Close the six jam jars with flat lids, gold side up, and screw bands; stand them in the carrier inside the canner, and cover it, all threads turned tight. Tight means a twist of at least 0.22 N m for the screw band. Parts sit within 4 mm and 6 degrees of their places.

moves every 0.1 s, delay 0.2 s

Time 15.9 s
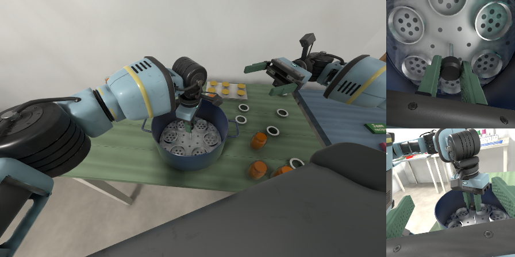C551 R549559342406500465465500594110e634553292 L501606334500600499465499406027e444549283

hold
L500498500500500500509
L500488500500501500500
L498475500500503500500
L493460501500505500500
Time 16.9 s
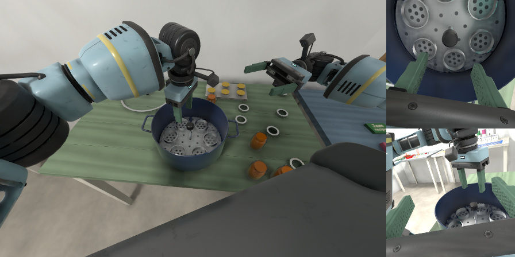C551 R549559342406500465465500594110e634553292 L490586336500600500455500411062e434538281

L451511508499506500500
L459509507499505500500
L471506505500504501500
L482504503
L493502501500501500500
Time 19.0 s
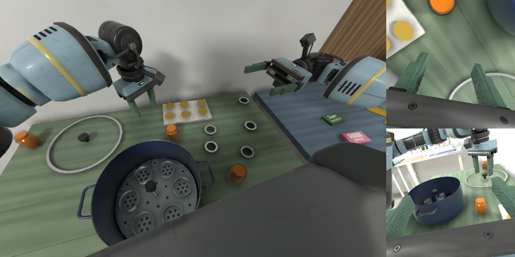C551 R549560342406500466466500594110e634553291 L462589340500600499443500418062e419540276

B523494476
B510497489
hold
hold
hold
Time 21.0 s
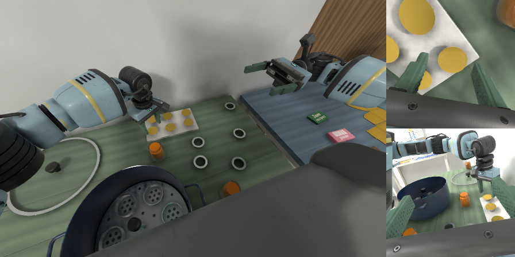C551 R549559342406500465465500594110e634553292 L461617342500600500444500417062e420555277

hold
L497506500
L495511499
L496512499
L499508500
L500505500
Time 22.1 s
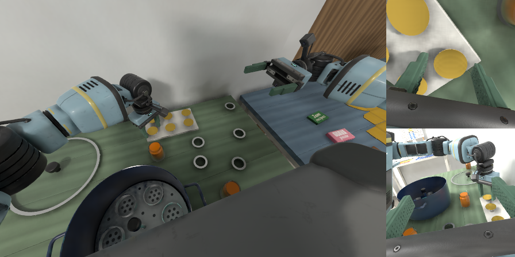C551 R549559342406500465465500594110e634553292 L460621342501600500444500417060e420557277

hold
hold
L500500500500500500496
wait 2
L496488498500498500500
L489477495500493500500
L470475488500481500500
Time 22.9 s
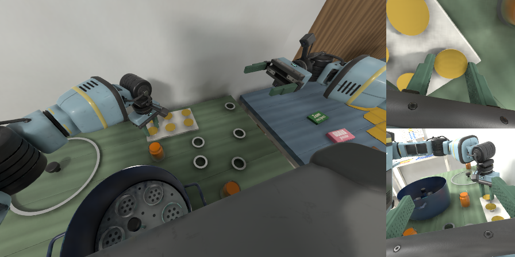C551 R549560342406500465465500594110e634553292 L459620341500600500444500417044e419556276

L453482480500470500500
L443487476500465500500
L442491475500463499500
L442493475499462499500
L442493475499462500500
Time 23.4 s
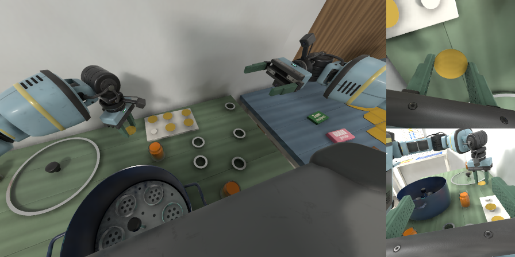C551 R549559342406500465465500594110e635553292 L435610331500600501494501400044e397552264

L442493475499463500500
L441493475500463500500
L441493474500463500500
L442493474500463500500e476493464
L442493475500463500500
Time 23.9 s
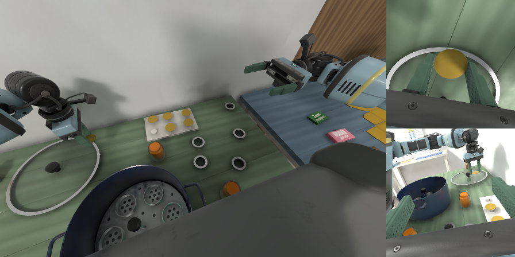C551 R549559342406500465465500594110e634553292 L404606317501600500560500420044e379551244

L442492475500462500500
L442492475499462500500
L441493475499463501500
L442493475500463501500
L442493475500463500500
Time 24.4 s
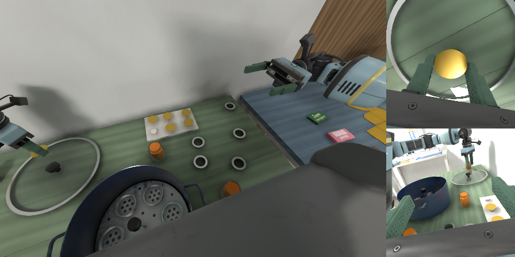C551 R549559342406500466466500594110e634553292 L372602304501600500598499479044e370548227

L442493474500463500500
L443493475500464501500e496493486
L448493478500467501500
L455494481500472501500
L468496486500480500500
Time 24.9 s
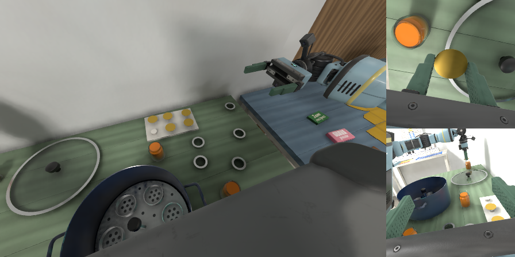C551 R549559342406500466466500594110e634553292 L342599290501600500589499545044e368546218

L480497491500487500500
L490498496499493501500
hold
hold
L501501500
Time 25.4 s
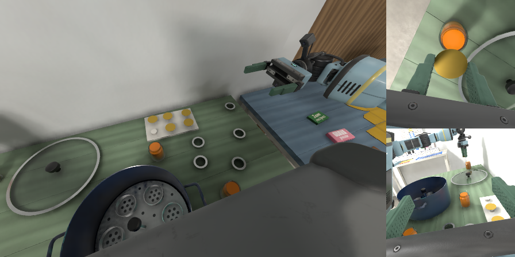C551 R549559342406500465465500594110e634553292 L331597286500600499577500564044e368545218

L500502501
L496509505
L493517510
L494522509
L497522504
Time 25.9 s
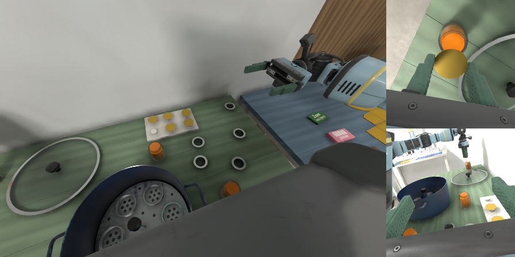C551 R549559342406500465465500594110e634553292 L330601288500600499577500564044e369547222

L499518501
L500512500
L500506500
L500502500
hold
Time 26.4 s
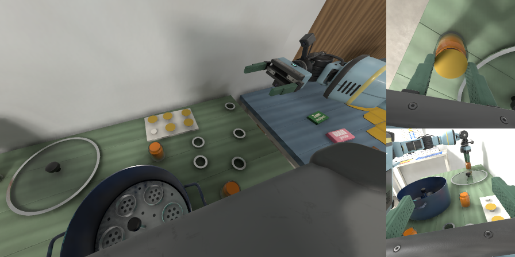C551 R549559342406500465465500594110e634553292 L329609289500600499577500564044e369550224

hold
L500500500
hold
hold
hold
L499501500500500500516
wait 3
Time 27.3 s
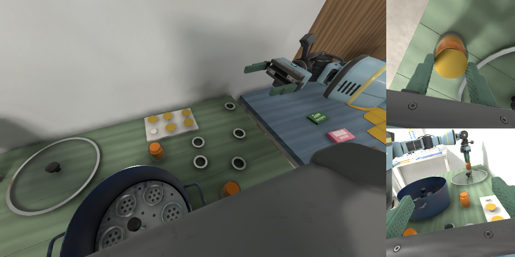C551 R549559342406500465465500594110e634553292 L329609289500600499577500564059e369550224

L502495500500500500511
L505483500501501500500
L514476501501502500500
L534479504500503500500
L552486506500504499500
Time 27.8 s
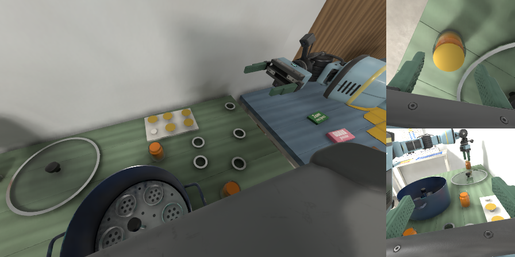C551 R549559342406500465465500594110e634553292 L332603289500600500578500563071e369548221

L561490507500504499500
L564493506500504499500
L565496507500504500500
L566498507500504500500e501498506
L566498508499505499500e503498513
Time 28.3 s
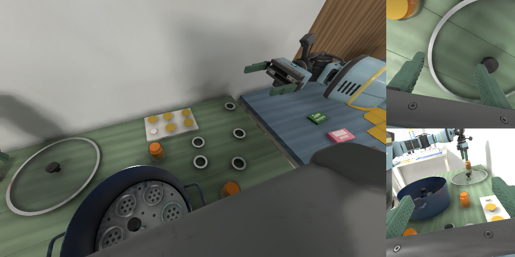C551 R549559342406500465465500594110e634553292 L363598293500600500582500557071e367547216

L566497508499505499500e504499516
L566497507500504499500e506500522
L565498507500504499500e508500526
L565498507500505499500e510500529
L565497507500505499500e513500533
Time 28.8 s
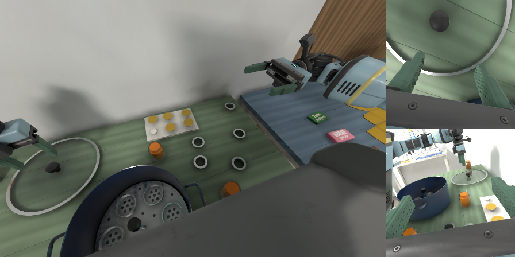C551 R549560342406500465465500594110e634553292 L399596296500600500587500550071e370546225

L565497507500504499500e517500537
L565497507500504500500e520499539
L565497507500504500500
L565498507500505499500
L564497507500505499500
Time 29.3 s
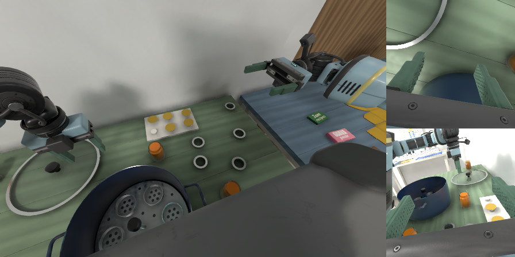C551 R549559342406500465465500594110e634553292 L434594300500600500591500542071e380546246

L564498506500504500500
L564497506500504500500
L565498506500504499500e544495535
L565499507500505499500
L564502507501505500500
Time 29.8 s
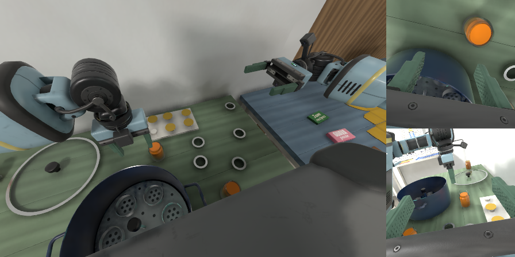C551 R549559342406500465465500594110e634553292 L469593304500600499594500535071e401545268

L563509506501504500500
L560517506500504500500
L555529506500505499500
L545539505501505499500
L530544503501504500500
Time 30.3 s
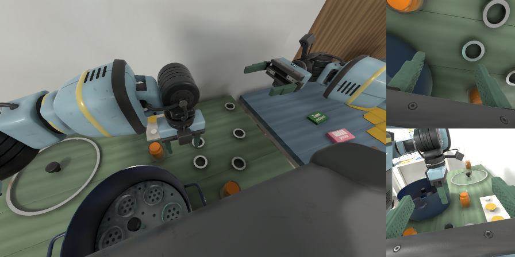C551 R549560342406500465465500594110e634553292 L501601307500600499596500526071e429548280

L516543502500503500500
L506534501
L501521500501501499500
L499509500
hold
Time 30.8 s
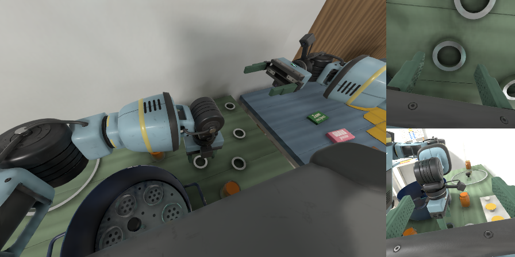C551 R549560342406500465465500594110e634553292 L511619308500600500598500522071e439558281

hold
L499508500
L498515500
L498515500
L499511499
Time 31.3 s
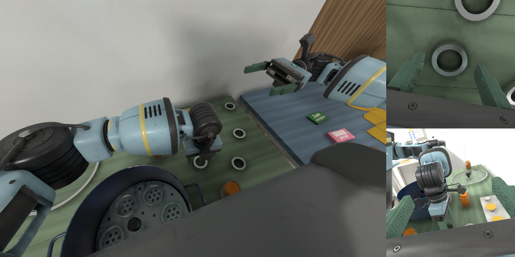C551 R549560342406500465465500594110e634553292 L510623308501600500598499522071e438560281

L500506500
hold
hold
L500500499500500500469
hold
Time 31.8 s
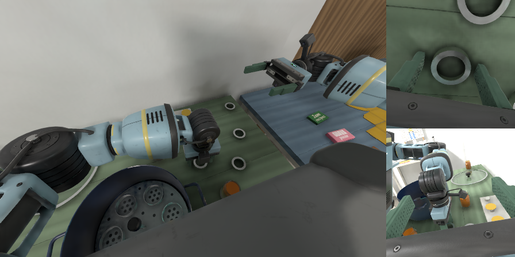C551 R549560342406500465465500594110e634553292 L510626308501600500598499522071e438562280

L500500500
hold
hold
hold
L500487500500496500500
L500471500500491500500
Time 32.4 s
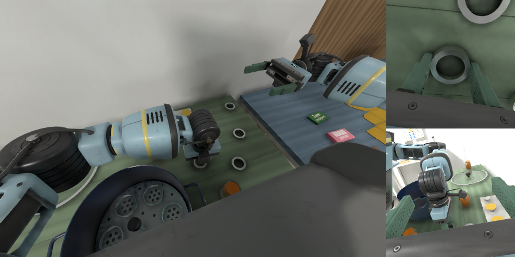C551 R549560342406500465465500594110e634553292 L510626308501600500598499522051e438562280

L496456500500485500500
L491447499499479500500
L480446498499476500500
L468451497499475500500
L455462495499475500500
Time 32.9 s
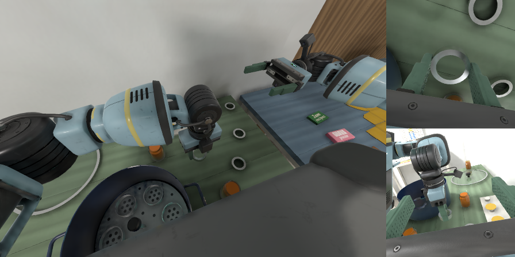C551 R549560342406500465465500594110e634553292 L506603308500600500586500550051e433551281

L446473495499476500500e452484485
L441484494500476500500
L439491494500475500500
L438497494499475500500
L438501495499476500500
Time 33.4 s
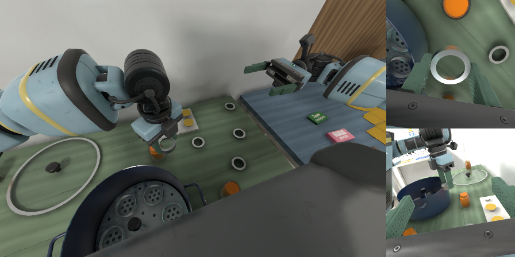C551 R549560342406500466466500594110e634553292 L477590305501600500554499584051e407544272

L438502494499476501500
L438502494499475501500
L438502494500475500500
L438503494500476500500
L438503494500476501500
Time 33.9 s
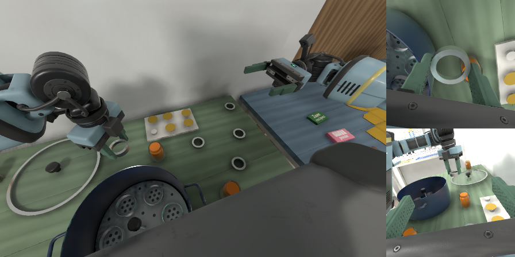C551 R549560342406500466466500594110e634553292 L444590301501600500511500599051e385546252

L438502494500476501500e476498462
L438501494500476500500e479497462
L438501494500475500500e483499465
L437502494500475500500e487500469
L438503494499476501500e490500473
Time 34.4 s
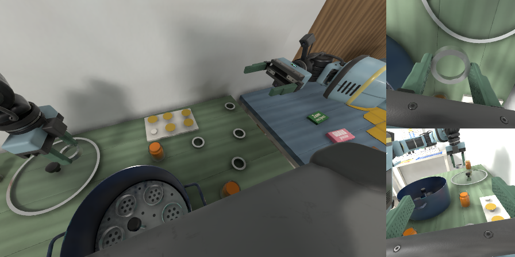C551 R549560342406500466466500594110e634553292 L410591298501600500465500594051e372546231

L438502494500476501500e492499476
L438502494500476501500e494500480
L438502494500475500500e495500482
L439502494500475500500e497499488
L438503494500476501500
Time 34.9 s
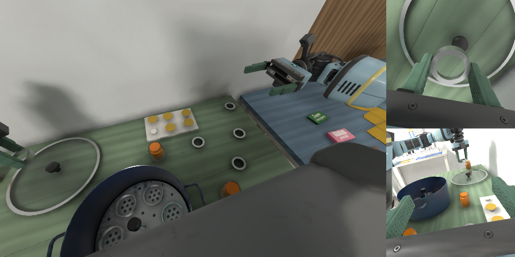C551 R549559342406500466466500594110e634553292 L376592295501600499427501568051e368545219

L438502494500476501500
L439505494500475501500
L440505494500476501500
L446507495500479501500
L456510496500482501500
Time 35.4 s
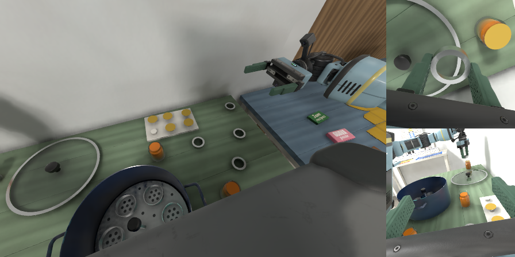C551 R549559342406500466466500594110e635553292 L343594291501600499404501528051e368546219

L471512498500487501500
L486512500500492501500
L495507501500496501500
hold
hold
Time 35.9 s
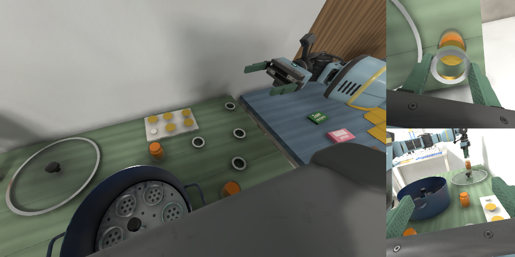C551 R549559342406500465465500594110e635553292 L329600290500600499400500507051e369547225

hold
hold
L502509497504500504500
L503517494508500508500
L503516494508500508500
L503511498507500506500
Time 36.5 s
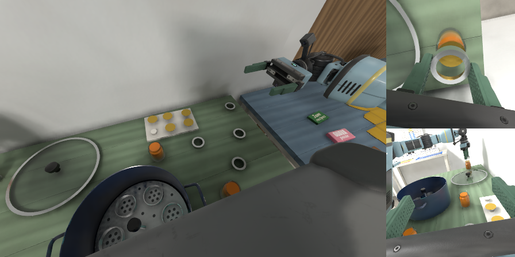C551 R549559342406500465465500594110e634553292 L329603288494600505400494506051e367549217

L500506501
L497503503501500501500
L496501505
L496501504
L497501502498500498500
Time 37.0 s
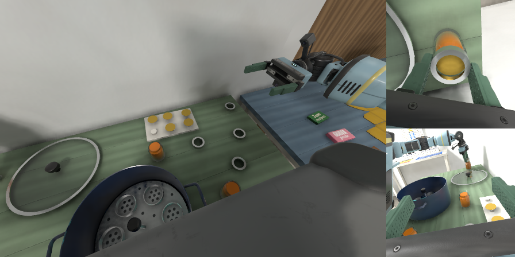C551 R549559342406500465465500594110e634553292 L329607289488599511401487506051e367550212

L499503501496500496500
L500504500494500494500
L501504500494500494500
L501503500494500495500
L500503499496500496500
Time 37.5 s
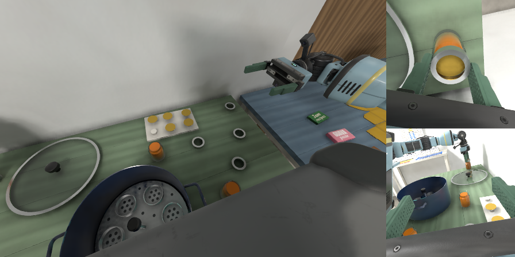C551 R549559342406500465465500594110e634553292 L329608290496600504400496507051e368551220

L500502499498500498500
hold
hold
L500500500500523499500
L500501500499546499500
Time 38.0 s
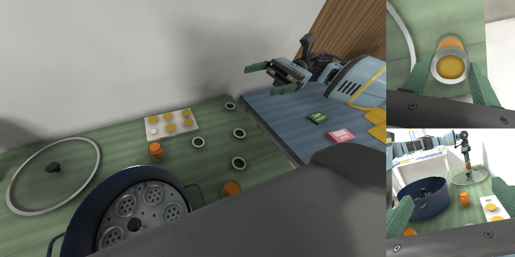C551 R549559342406500465465500594110e635553292 L329609289500600500400500507051e370551224

L500501500499554500500e500497502
L500502501500555500500
L500502500500556499500
L500503500499556499500
L500503500499555500500
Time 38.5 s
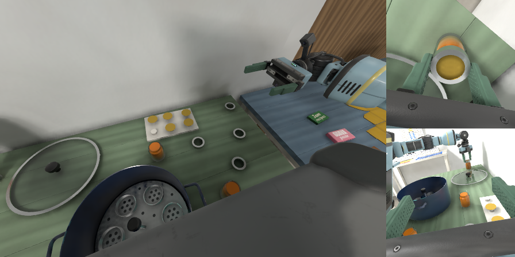C551 R549559342406500465465500594110e634553292 L328609290500600500447500585051e370551225

L500504500499555500500
L500504500499556499500
L500504500499556499500
L501504500499555500500
L501504500499555500500
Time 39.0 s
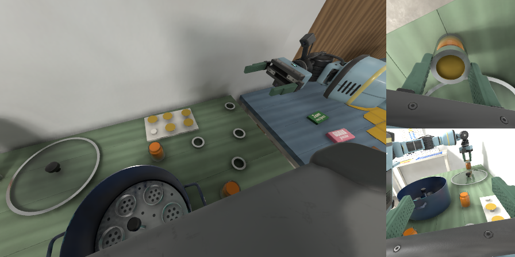C551 R549559342406500465465500594110e634553292 L328609290500600500546500589051e370551225

L501504500499556500500
L501504500499556499500
L500504500499556499500
L501504500499555500500e500499500
L501504500499555500500e500497500
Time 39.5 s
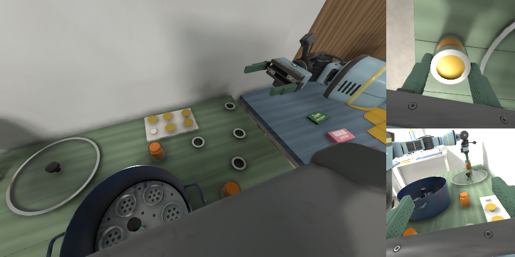C551 R549559342406500465465500594110e634553292 L328609290500600500600500506051e370551225

L501504499499556500500
L501504499499556499500
L500504499499556499500
L500504499499556499500
L501504499499555500500
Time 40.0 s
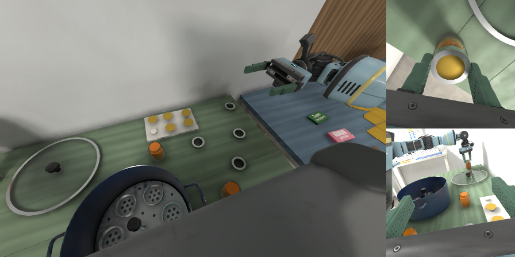C551 R549559342406500465465500594110e634553292 L329610290500600500556500417051e370550225

L501504499499555500500
L500504499499556500500
L500505499499556499500
L500504499499552499500
L500504499499532500500
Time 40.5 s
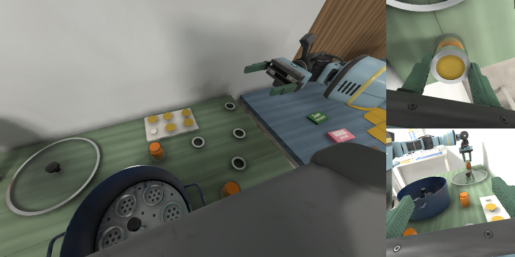C551 R549559342406500465465500594110e634553292 L329610290500600500457500410051e369551225

L500504499499512500500
hold
hold
R499500500500500500485 L500495498500498500500
L502485499500495500500
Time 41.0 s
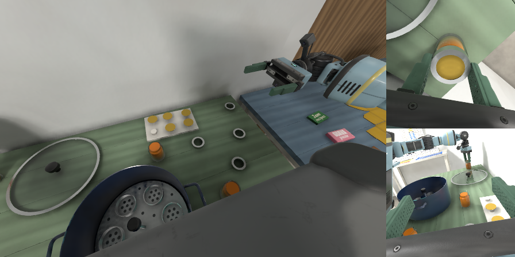C551 R549559342406500465465500594110e634553292 L329610290500600500433500426051e370551225

L512477501500491500500
R501500500 L526476502500488500500
L540476503500485500500
L550479503500482500500e496491481
L556481504501480500500e497493486
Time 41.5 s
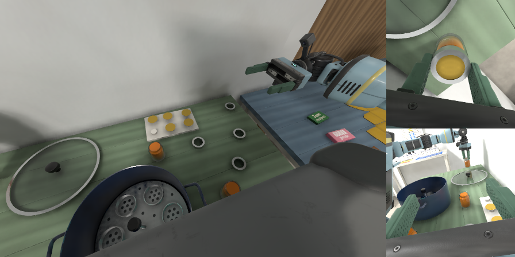C551 R549559342406500465465500594095e634553292 L339600290500600499447499415051e368547219

R499501499 L560483504501479499500e498494492
R489504493 L561484504500478499500
R478507486 L562485504500478499500
R465510478 L562483504501479499500
R455515473 L562484504500479499500
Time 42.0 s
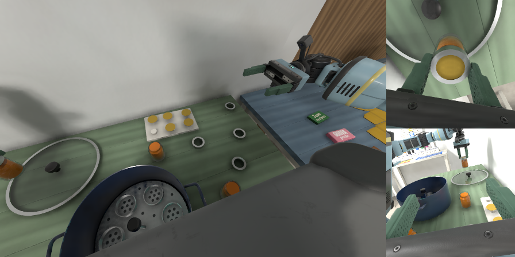C551 R544561339406500465465500594095e635553292 L371591292500600500483500402051e367544215

R450517470 L562485505500479499500
R449516470 L562485505500478499500e507493524
R449516469 L562484504500478499500e509490527
R448516469e483513516 L562484504500479500500e510489530
R448515470 L562485504500479500500e514489533
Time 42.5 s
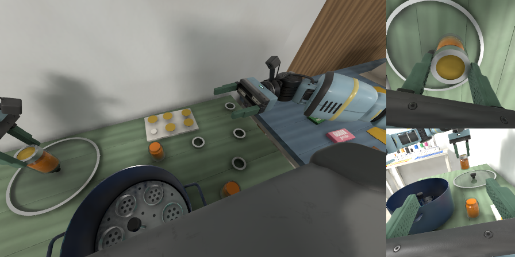C551 R518569323406500465465500594095e630559296 L404583294500600500522500403051e370541226

R448514471 L562485504500479499500e517489535
R447515471 L562485504501479499500e521488537
R446513471 L561485504501478499500e525487538
R445508474 L561484504500478499500e530484539
R444504477 L560485504500479499500e533482537
